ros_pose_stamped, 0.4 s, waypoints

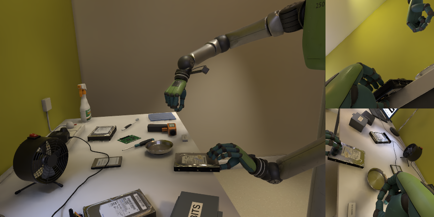R 573 -262 129, -1 0 -100, 75 66 -1, 0, tips 17 37 106, 19 52 108, 7 44 68, -10 41 61, -21 40 55. L 539 -22 13, 96 -16 -21, -21 3 -98, 33, tips 15 -23 124, 21 -71 125, 4 -71 125, -12 -71 122, -27 -72 109. Camera 878 607 373, -25 -94 -24, -96 27 -4
right_pose: {position: {x: 0.5729, y: -0.2624, z: 0.1294}, orientation: {x: -0.411, y: -0.911, z: 0.003, w: 0.002}}
right_gripper: {position: 0.0000}
right_thumb: {thumb_x: 0.0172, thumb_y: 0.0370, thumb_z: 0.1064}
right_index: {index_x: 0.0192, index_y: 0.0515, index_z: 0.1079}
right_middle: {middle_x: 0.0066, middle_y: 0.0437, middle_z: 0.0683}
right_ring: {ring_x: -0.0095, ring_y: 0.0410, ring_z: 0.0605}
right_little: {little_x: -0.0214, little_y: 0.0400, little_z: 0.0554}
left_pose: {position: {x: 0.5392, y: -0.0217, z: 0.0135}, orientation: {x: -0.504, y: 0.593, z: -0.482, w: 0.404}}
left_gripper: {position: 0.0326}
left_thumb: {thumb_x: 0.0150, thumb_y: -0.0233, thumb_z: 0.1241}
left_index: {index_x: 0.0212, index_y: -0.0707, index_z: 0.1254}
left_middle: {middle_x: 0.0042, middle_y: -0.0710, middle_z: 0.1251}
left_ring: {ring_x: -0.0124, ring_y: -0.0710, ring_z: 0.1215}
left_little: {little_x: -0.0273, little_y: -0.0725, little_z: 0.1089}

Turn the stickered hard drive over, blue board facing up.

right_thumb: {thumb_x: 0.0177, thumb_y: 0.0396, thumb_z: 0.1053}
right_index: {index_x: 0.0191, index_y: 0.0498, index_z: 0.1062}
right_middle: {middle_x: 0.0065, middle_y: 0.0435, middle_z: 0.0690}
right_ring: {ring_x: -0.0096, ring_y: 0.0411, ring_z: 0.0603}
right_little: {little_x: -0.0211, little_y: 0.0397, little_z: 0.0558}
left_pose: {position: {x: 0.5394, y: -0.0220, z: 0.0133}, orientation: {x: -0.504, y: 0.593, z: -0.482, w: 0.404}}
left_gripper: {position: 0.0265}
left_thumb: {thumb_x: 0.0152, thumb_y: -0.0267, thumb_z: 0.1237}
left_index: {index_x: 0.0212, index_y: -0.0670, index_z: 0.1254}
left_middle: {middle_x: 0.0042, middle_y: -0.0700, middle_z: 0.1248}
left_ring: {ring_x: -0.0124, ring_y: -0.0678, ring_z: 0.1215}
left_little: {little_x: -0.0273, little_y: -0.0701, little_z: 0.1089}
